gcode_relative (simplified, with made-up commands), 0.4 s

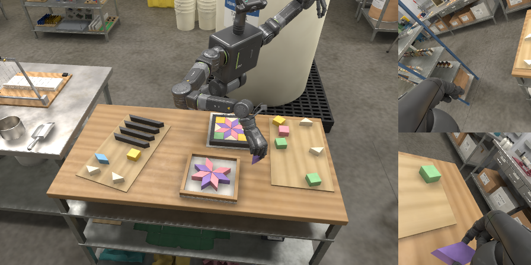R 559 -430 104, 0 0 -100, 99 -16 0, 18, tips 15 25 124, 15 69 125, 6 45 62, -10 42 56, -22 42 51. L 266 289 451, 0 0 -100, -100 0 0, 96, tips 15 12 123, 21 -106 124, 4 -106 125, -13 -107 122, -28 -104 102. Base. Camera 1071 -1229 1100, -54 48 -69, 67 74 -1

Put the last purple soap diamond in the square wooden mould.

T1 G91 G1 X-64.7 Y-75.0 Z0.5 A0.0 B0.2 C2.7 S2.1
T2 G91 G1 X-0.9 Y-0.6 Z0.3
